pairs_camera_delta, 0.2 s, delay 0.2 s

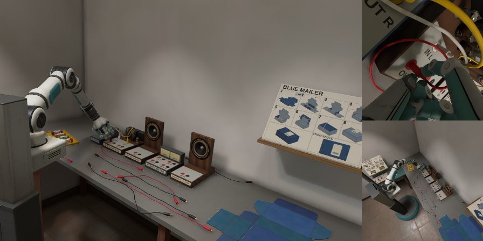R -482 108 1868, 55 79 26, 69 -25 -68, 25, tips 0 24 110, 12 -6 142, -16 -18 81, -9 10 142, -16 -5 147. Base. Camera 787, 9 -95 -30

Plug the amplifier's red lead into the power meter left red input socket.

position x=+0 y=+1 z=+0 rotation rx=-0.1 ry=+0.0 rz=+0.0 grip=+5 thumb thumb_x=+0 thumb_y=+5 thumb_z=-10 index index_x=+6 index_y=-2 index_z=+1 middle middle_x=+3 middle_y=+2 middle_z=+11 ring ring_x=-3 ring_y=+5 ring_z=+1 little little_x=+0 little_y=+0 little_z=+0 | base forward=+0 left=+0 turn_left=+0.0
